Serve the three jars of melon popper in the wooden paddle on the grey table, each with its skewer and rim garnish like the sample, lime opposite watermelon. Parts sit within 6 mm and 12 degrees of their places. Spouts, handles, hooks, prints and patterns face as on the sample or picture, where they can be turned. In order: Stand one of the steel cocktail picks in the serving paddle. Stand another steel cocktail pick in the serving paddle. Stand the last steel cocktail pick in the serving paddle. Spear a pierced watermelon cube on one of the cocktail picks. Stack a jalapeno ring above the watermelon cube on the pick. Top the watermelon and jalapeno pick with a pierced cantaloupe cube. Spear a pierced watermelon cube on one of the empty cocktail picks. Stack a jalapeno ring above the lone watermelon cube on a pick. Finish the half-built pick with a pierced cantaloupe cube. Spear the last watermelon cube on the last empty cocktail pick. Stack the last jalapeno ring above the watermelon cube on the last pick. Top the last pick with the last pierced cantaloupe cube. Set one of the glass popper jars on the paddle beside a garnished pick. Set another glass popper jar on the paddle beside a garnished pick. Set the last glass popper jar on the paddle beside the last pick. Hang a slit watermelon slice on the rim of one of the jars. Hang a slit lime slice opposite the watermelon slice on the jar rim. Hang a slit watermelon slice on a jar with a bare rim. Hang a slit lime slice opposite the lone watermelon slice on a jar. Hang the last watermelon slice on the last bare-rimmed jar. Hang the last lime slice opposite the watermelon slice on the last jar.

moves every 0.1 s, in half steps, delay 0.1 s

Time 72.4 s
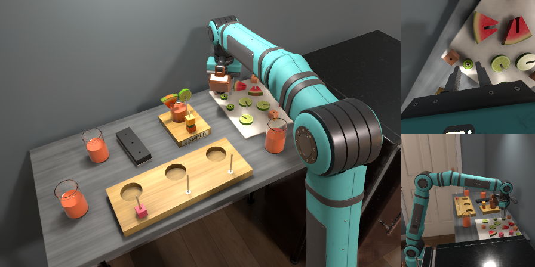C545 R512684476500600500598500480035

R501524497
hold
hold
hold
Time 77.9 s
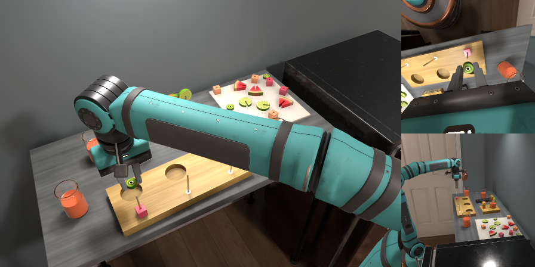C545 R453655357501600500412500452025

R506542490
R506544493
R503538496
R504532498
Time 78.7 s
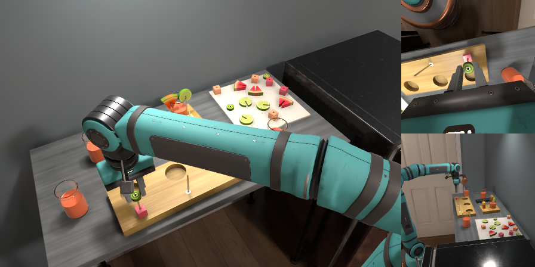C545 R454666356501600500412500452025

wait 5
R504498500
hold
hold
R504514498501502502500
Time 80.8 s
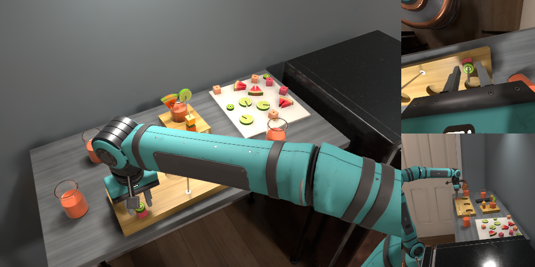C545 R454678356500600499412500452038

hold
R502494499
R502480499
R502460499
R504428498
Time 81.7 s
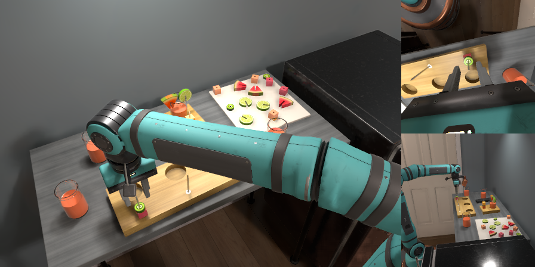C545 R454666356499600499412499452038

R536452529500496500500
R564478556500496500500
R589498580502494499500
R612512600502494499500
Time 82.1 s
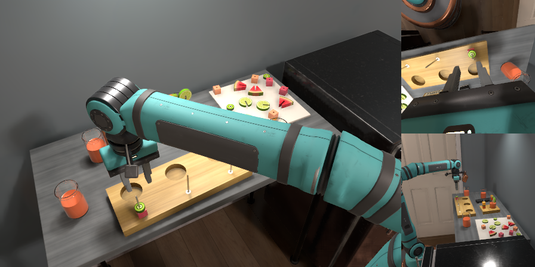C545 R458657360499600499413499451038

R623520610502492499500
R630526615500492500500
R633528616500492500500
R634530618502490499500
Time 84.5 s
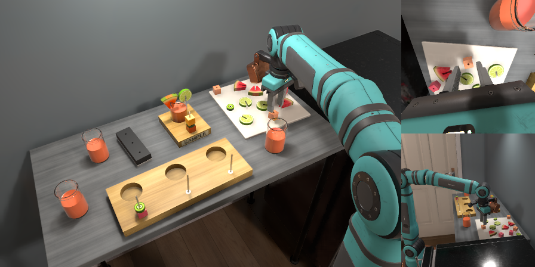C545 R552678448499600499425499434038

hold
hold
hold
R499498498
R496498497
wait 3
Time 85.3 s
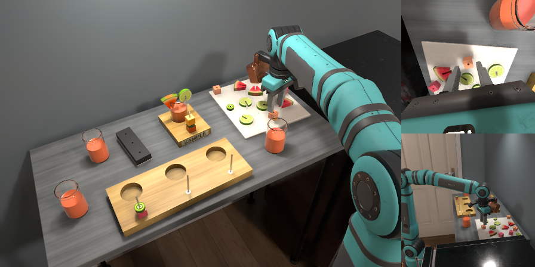C545 R551678448499600499425499434038

hold
R500508500502500499495
R500520500502502499500
R500532500
R499536498
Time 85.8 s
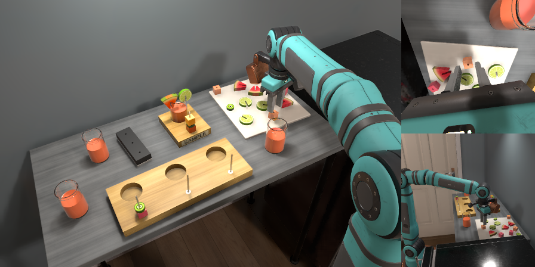C545 R551679448500600500425500434033

R499534498
R499528498
R499518498
R499510498
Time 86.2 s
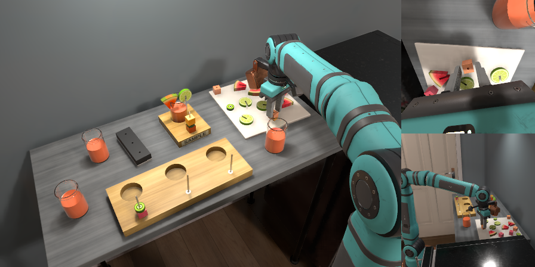C545 R551685448500600500425500434033

hold
hold
hold
hold
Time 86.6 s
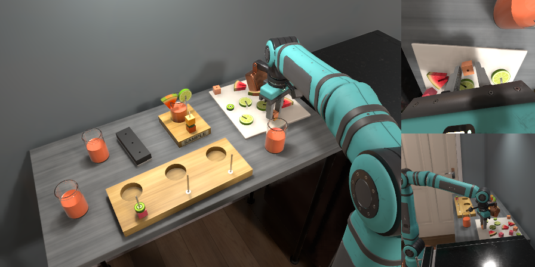C545 R551686448500600500425500434033

R499496498500500500487
hold
hold
hold
R501490497
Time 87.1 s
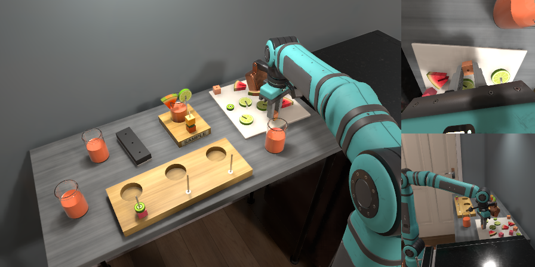C545 R551686448500600500425500434022

R501474497500500500497
R497458493
R485442483
R460438463500502500500
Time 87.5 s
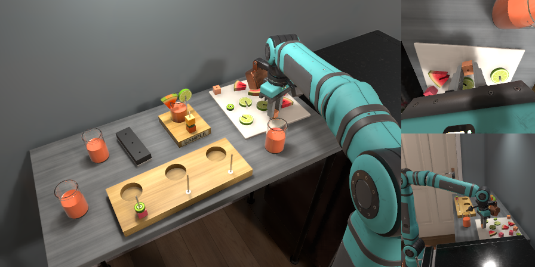C545 R551684448500600500425500434022

R432438435500504500500
R402442411
R385450393500506500500
R374456385500506500500
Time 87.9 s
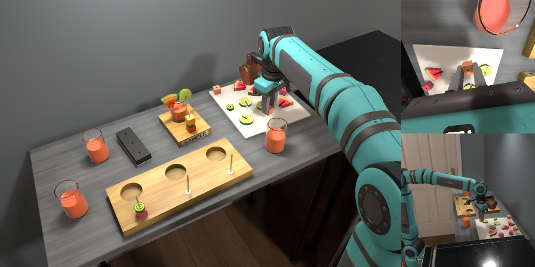C545 R543675440500600500424500435022

R370464380500508500500
R369466378500510500500
R368468377500510500500
R368468377498510501500
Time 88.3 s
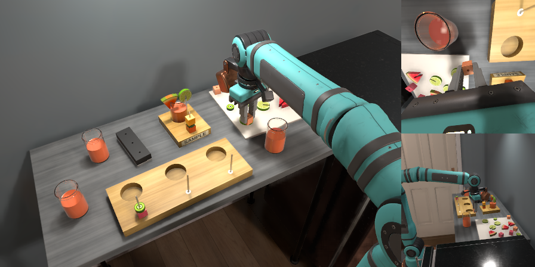C545 R524669423501600500421501438022

R368468377499510503500
R368468377499510503500
R368468377499510503500
R368468377498510501500
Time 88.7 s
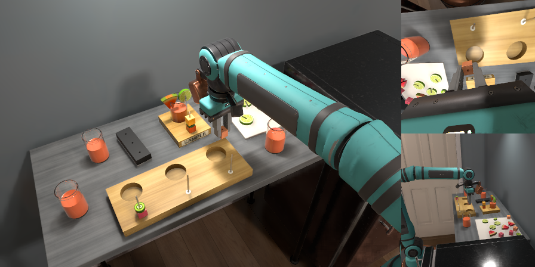C545 R505664405501600501418501442022

R368468377498510501500
R368468377498510501500
R368468377499510503500
R368468377499508503500
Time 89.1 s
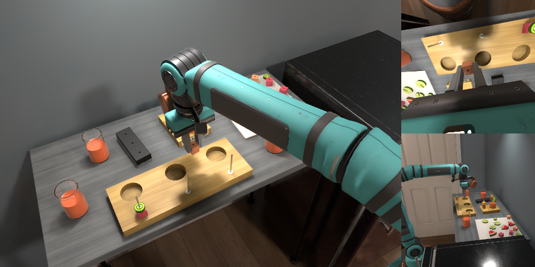C545 R485660387501600500415501447022

R369468378499508503500
R380470387498506501500
R392474399498506501500
R414478417
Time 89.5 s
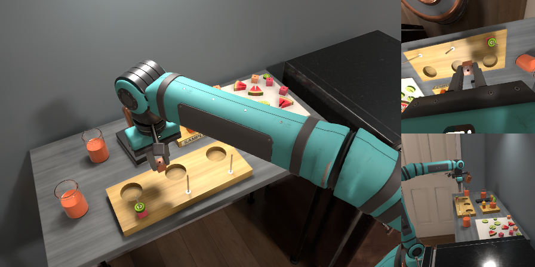C545 R466655369501600501413501450022

R435484438
R459488460
R478492477
hold
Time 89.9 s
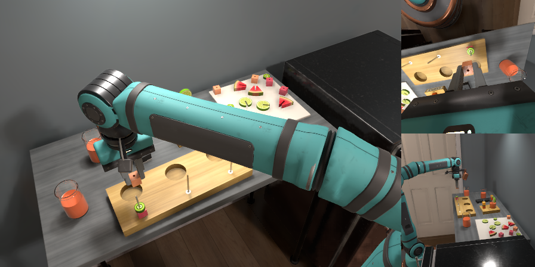C545 R454652359501600500412501452022

hold
hold
hold
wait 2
R504498498
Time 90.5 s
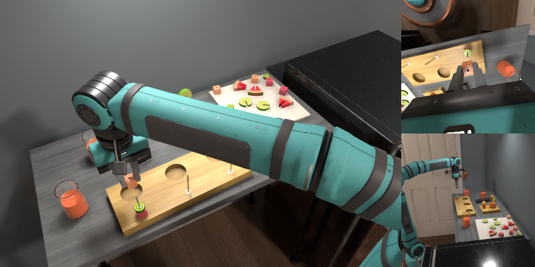C545 R453652357500600500412500452022

R504498500
hold
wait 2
R506512493
R508526489501500502500
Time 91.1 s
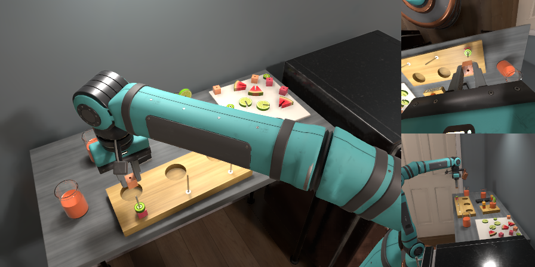C545 R453652358500600500412500452022

R507540488
R506546490501498502500
R504544494
R503540496
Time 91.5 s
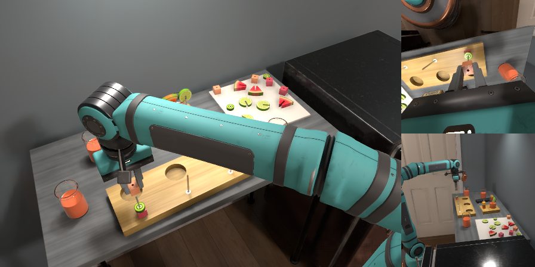C545 R454658356500600500413500451022

R504534498
R504530498
hold
R502512499
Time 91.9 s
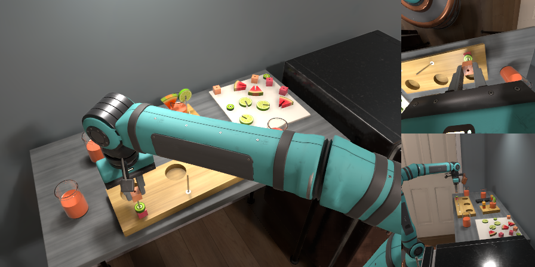C545 R454664356500600500413500451022

R502506499
hold
hold
hold
R504514498
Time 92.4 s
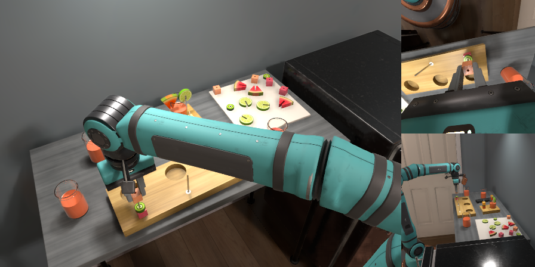C545 R454665356500600500413500451022

R504526498
R504542498
R502550499
R503548501
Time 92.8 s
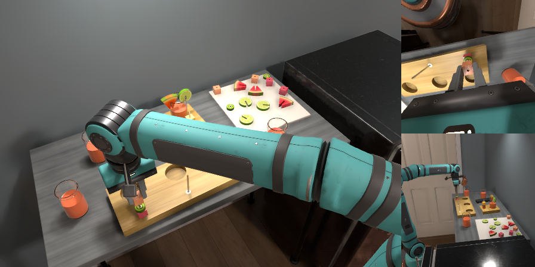C545 R454668356500600500413500451022

R503538501
hold
R502508499
hold
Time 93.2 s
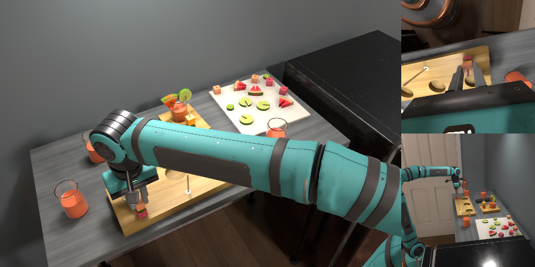C545 R454674356500600500413500451022

hold
R502498499
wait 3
R504498498500500500512
hold
hold
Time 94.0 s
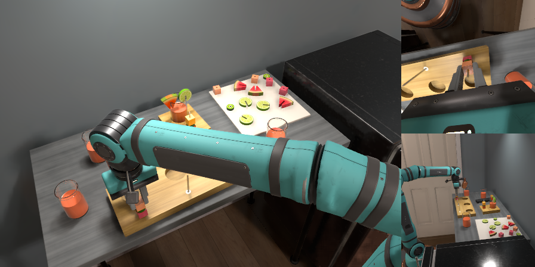C545 R454674356500600500413500451027

hold
R502490499
R502474499
R504450498
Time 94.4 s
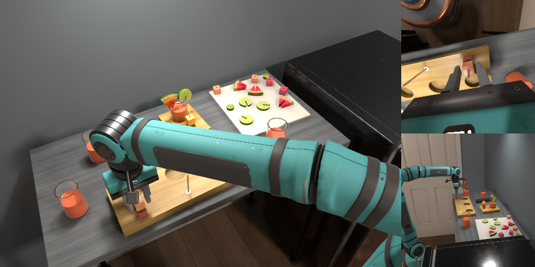C545 R454673356500600500413500451034

R504422498500498500500
R506406499
R511410508500496500500
R525432524500496500500
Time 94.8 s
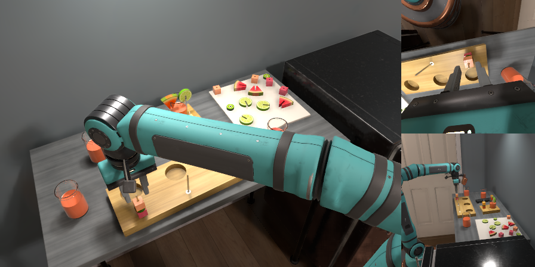C545 R455663356500600500413500450034

R552460553500494500500
R579484582500492500500
R602502609502490499500
R616512624502488499500
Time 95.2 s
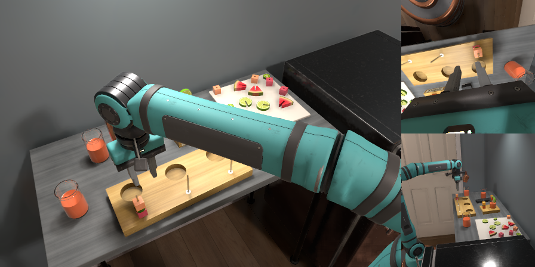C545 R462657364500600500415500448034

R624520631502486499500
R629522636502486499500
R631524637502484499500
R631526637502484499500
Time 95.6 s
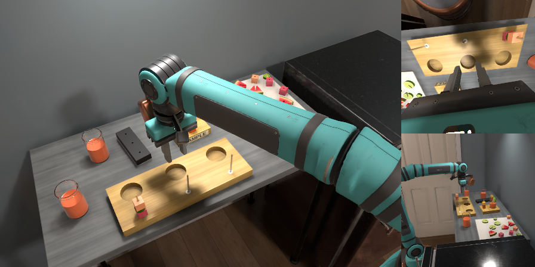C545 R479659384500600500419500442034

R631526637502484499500
R631526637502484499500
R630526638502482499500
R630526640502482499500
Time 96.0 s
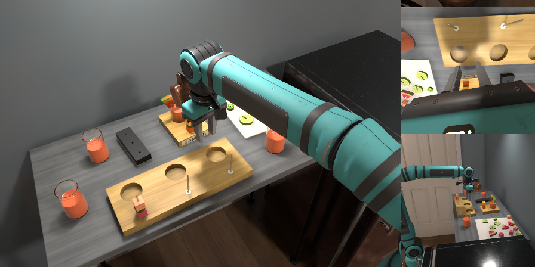C545 R498663405499600500424499435034

R630526640501482497500
R632526639501482497500
R632526639501484497500
R632526639502484499500
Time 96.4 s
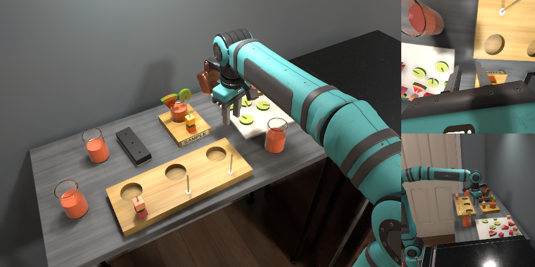C545 R517667426499600499430499429034

R630526638502484499500
R630526638502484499500
R630526638501484497500
R630528638501486497500
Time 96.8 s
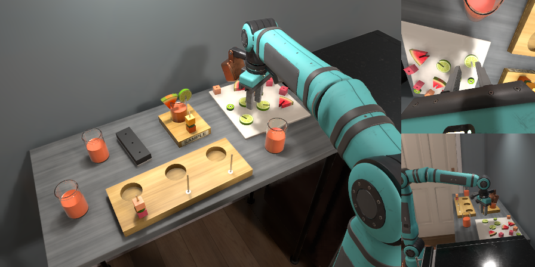C545 R536671446499600499436499423034

R630528638501488497500
R623526632502490499500
R611522618502490499500
R591518598
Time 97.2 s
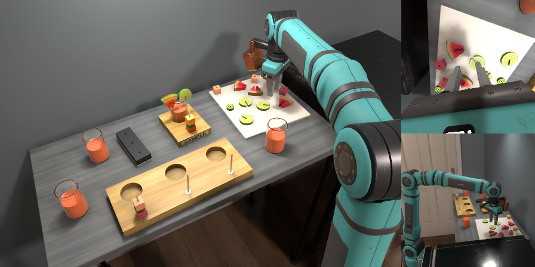C545 R554675467499600499441499419034

R568514574
R546508551501496497500
R526504527
hold
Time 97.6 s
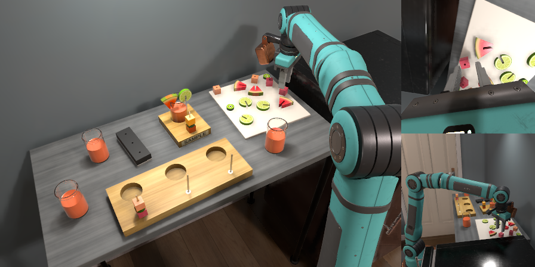C545 R565678479500600500443500418034

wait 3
R499498498
hold
R496498497
hold
hold
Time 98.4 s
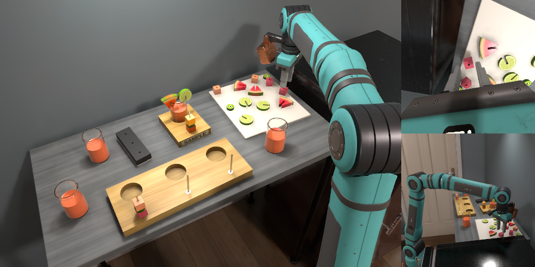C545 R566678480500600500444500417034

hold
hold
R497508499501502502500
R497518499
R497530499
